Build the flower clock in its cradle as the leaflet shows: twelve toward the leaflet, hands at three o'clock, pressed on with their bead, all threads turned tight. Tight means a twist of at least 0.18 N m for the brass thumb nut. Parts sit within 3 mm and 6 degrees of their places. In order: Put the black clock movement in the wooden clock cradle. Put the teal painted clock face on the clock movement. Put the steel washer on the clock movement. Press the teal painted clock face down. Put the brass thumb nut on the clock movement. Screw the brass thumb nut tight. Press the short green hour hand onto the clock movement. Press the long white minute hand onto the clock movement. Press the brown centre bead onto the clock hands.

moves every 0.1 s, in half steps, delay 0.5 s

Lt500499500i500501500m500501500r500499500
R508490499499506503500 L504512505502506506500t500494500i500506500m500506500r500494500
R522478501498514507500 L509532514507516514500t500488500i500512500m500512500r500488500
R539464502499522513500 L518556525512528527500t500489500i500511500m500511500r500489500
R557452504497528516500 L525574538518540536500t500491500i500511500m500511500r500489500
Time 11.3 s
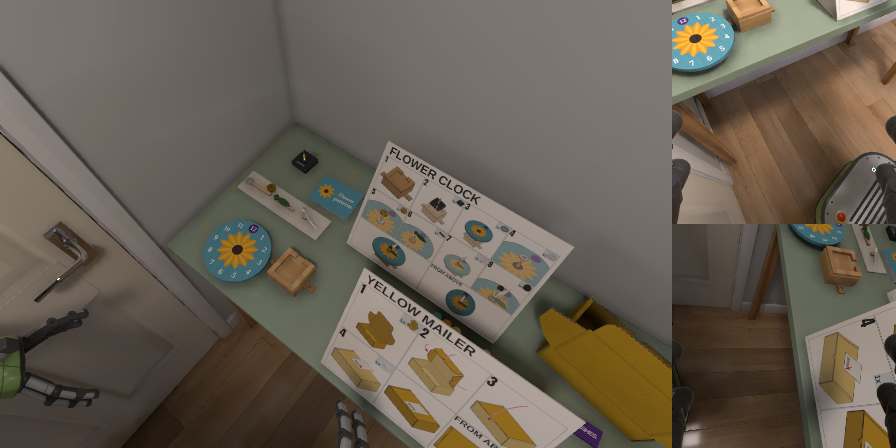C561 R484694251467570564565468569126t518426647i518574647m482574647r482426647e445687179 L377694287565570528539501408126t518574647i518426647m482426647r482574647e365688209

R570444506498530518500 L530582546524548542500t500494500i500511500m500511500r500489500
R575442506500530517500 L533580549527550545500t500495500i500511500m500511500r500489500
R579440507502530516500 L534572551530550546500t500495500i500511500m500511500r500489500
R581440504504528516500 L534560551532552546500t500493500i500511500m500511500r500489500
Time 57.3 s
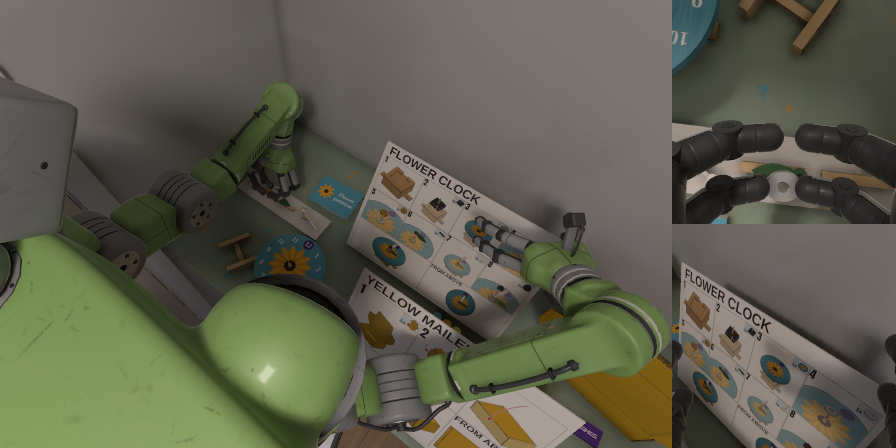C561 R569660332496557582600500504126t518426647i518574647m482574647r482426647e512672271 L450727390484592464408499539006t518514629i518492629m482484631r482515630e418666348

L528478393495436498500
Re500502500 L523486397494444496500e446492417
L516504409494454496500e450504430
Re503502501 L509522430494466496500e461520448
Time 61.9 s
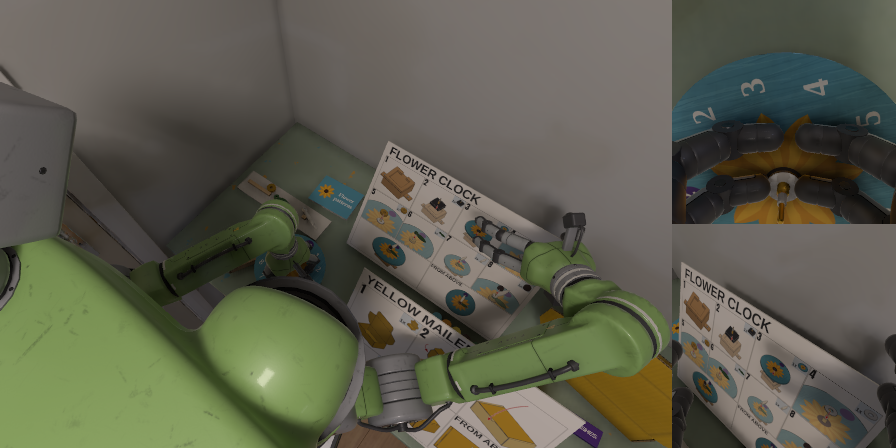C561 R569660332497557582600500504126t518426647i518574647m482574647r482426647e512673271 L465735344505600504419506442006t518514629i518492629m482484630r482515630e393673306

Lt500508503m500492501r500509501
Lt500507502m500495500r500507501
Lm500498500r500505501
Lt500504501r500504501
hold
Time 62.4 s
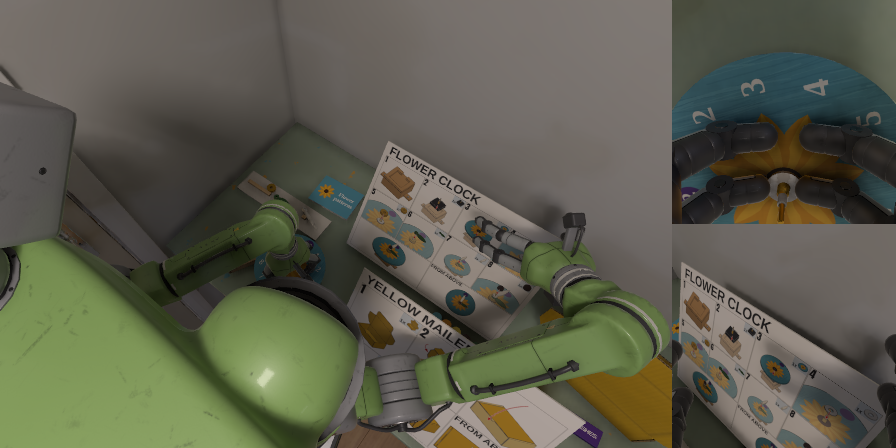C561 R569660332497557582600500504126t518426647i518574647m482574647r482426647e512673271 L465735344505600504419506442019t518519629i518483630m482482630r482518630e393673306

Lr500502501
L495502498
Lt500501501r500501501
hold
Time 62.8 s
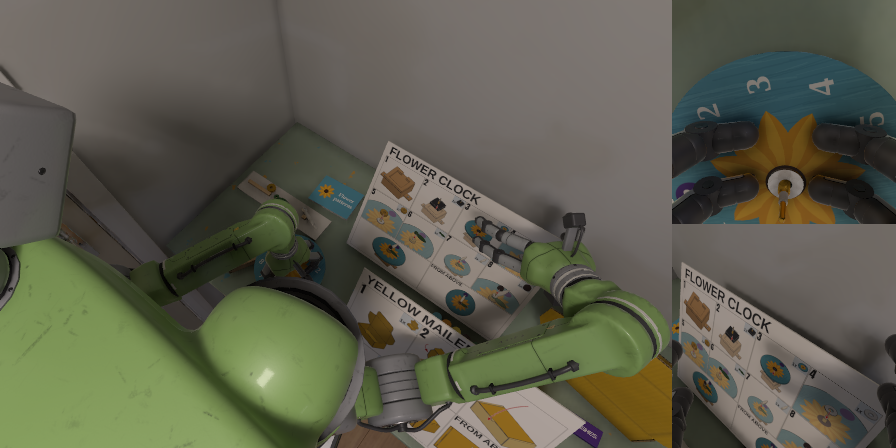C561 R569660332497557582600500504126t518426647i518574647m482574647r482426647e512673271 L465735344505600504419506442031t518524630i518477631m482477630r482524630e393673306

Lt500500501r500500501
hold
hold
Lt500500501
Lr500500501
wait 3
Lr500500501
hold
hold
L497480499t500502500i500498500m500498500r500502501
L497458503500502500500
L492446530500512500500r500501500
L482450561498524501500r500500499
L476464586498536501500
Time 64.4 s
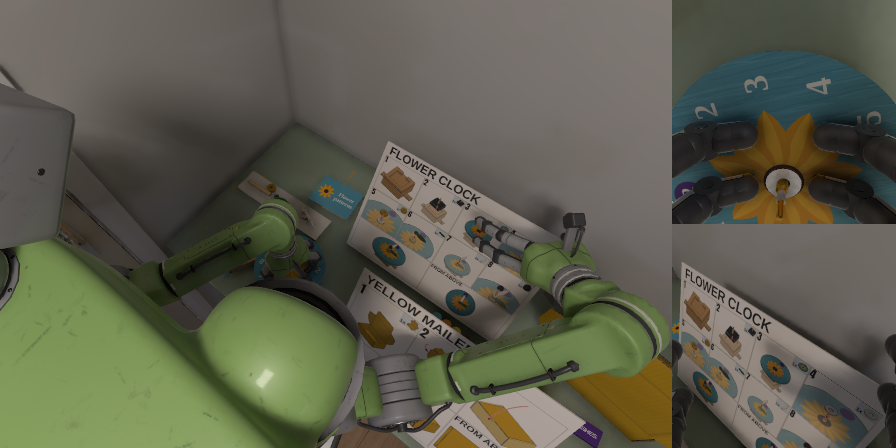C561 R569660331497557582600500504126t518426647i518574647m482574647r482426647e512673271 L465735344505600504419506442030t518523631i518477631m482477630r482524631e393673306

L471482599499542503500t500499500
L469498605501542502500
L470504606501542502500
L471510606502544504500
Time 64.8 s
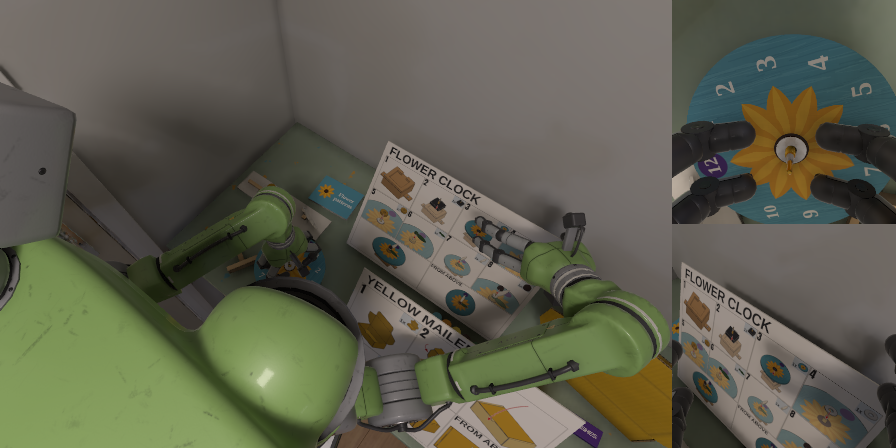C561 R569660331497557582600500504126t518426647i518574647m482574647r482426647e512673271 L463725350505600503414506449034t518525631i518475631m482475631r482525631e395670307

L471514604502544504500
L470518602501542502500
L470520602503542501500
L473524598503540503500
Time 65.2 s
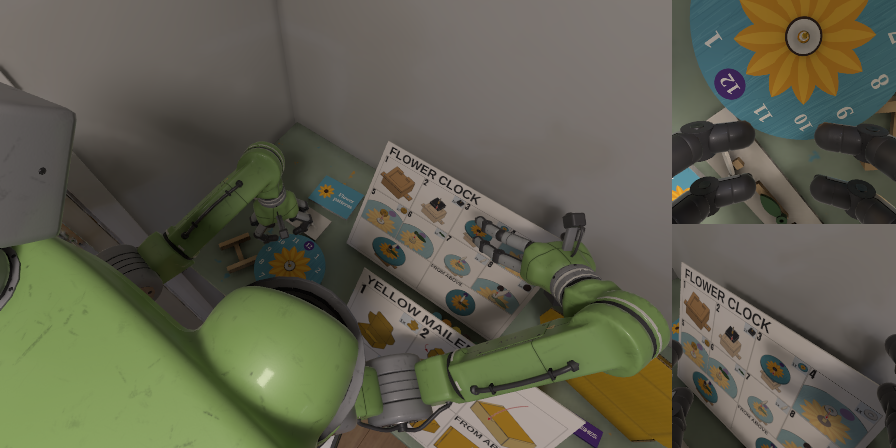C561 R569660332497557582600500504126t518426647i518574647m482574647r482426647e512673271 L458724369504600500404504474033t518525631i518475631m482475631r482525631e400670314

L474528596503538503500
L477530583504534500500
L480530566504528500500
L486528542503520501500
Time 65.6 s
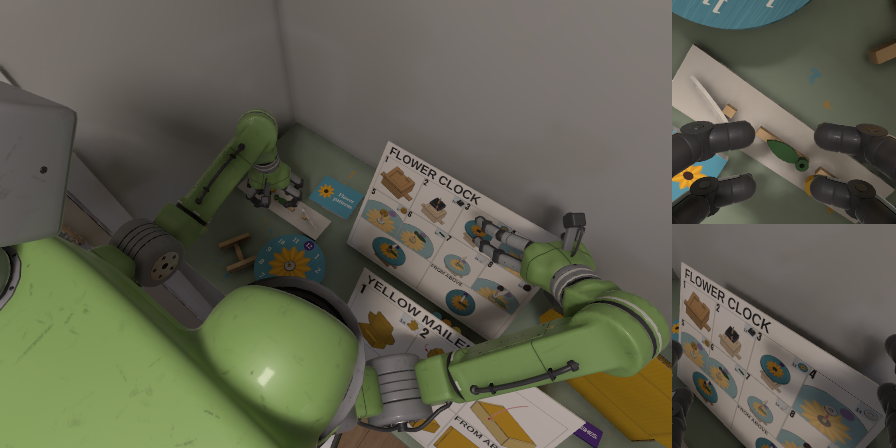C561 R569660332497557582600500504126t518426647i518574647m482574647r482426647e512673271 L451728394502600498400502509033t518524631i518475631m482475631r482525631e407671331

L491524524503512501500
L496516511
hold
hold
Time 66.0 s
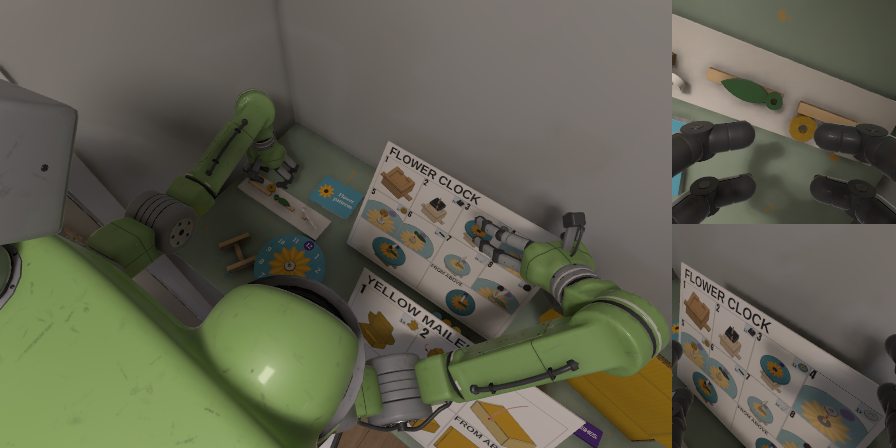C561 R569660332497557582600500504126t518426647i518574647m482574647r482426647e512673271 L446734412500600499406501534033t518524631i518475631m482475631r482525631e410670344

hold
L499520498502494499500
L497542499502492499500
L497546499502494499500
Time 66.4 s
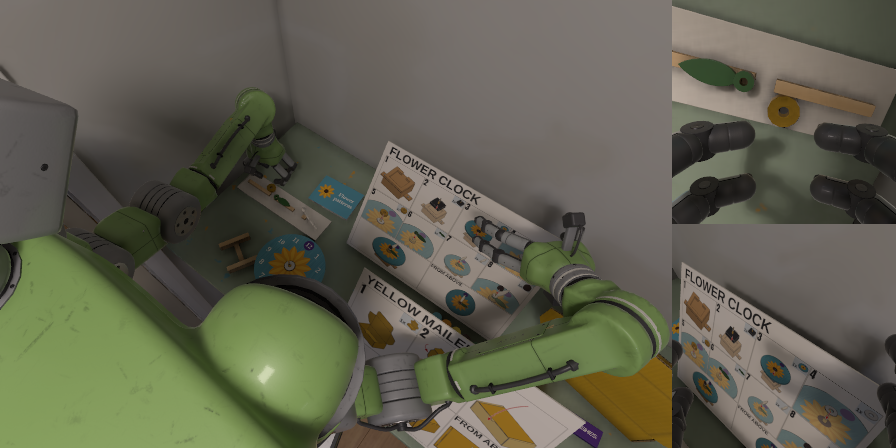C561 R569660332497557582600500504126t518426647i518574647m482574647r482426647e512673271 L445738416500600499408500539033t518524631i518475631m482475631r482525631e411670347

L497536499
L497520499
L499506498
hold
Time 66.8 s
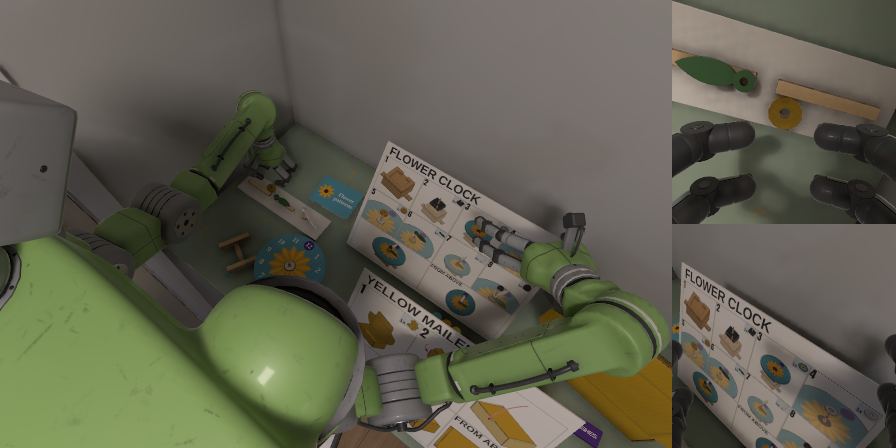C561 R569660332497557582600500504126t518426647i518574647m482574647r482426647e512673271 L445742416500600500407500536033t518524631i518475631m482475631r482525631e411671347

hold
L497498499500498500500t500497500i500503500m500503500r500497500
Lt500492500i500509500m500508500r500491500
L497498499500498500500t500489500i500512500m500512500r500488500
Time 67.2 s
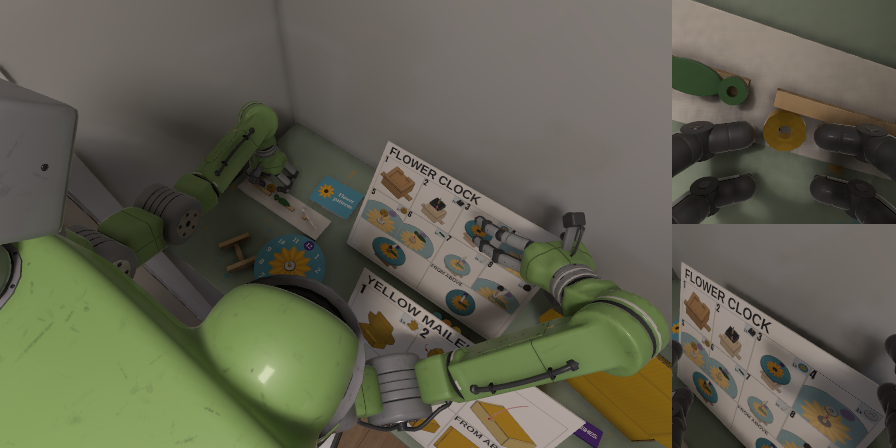C561 R569660332497557582600500504126t518426647i518574647m482574647r482426647e512673271 L445747416500600500406500535033t518524631i518475631m482475631r482525631e411672347

Lt500501499i500501499m500501499r500499499
Lt500501498i500502498m500502498r500499498
Lt500500498i500503497m500501498r500499498
Lt500496499i500506498m500505498r500494498
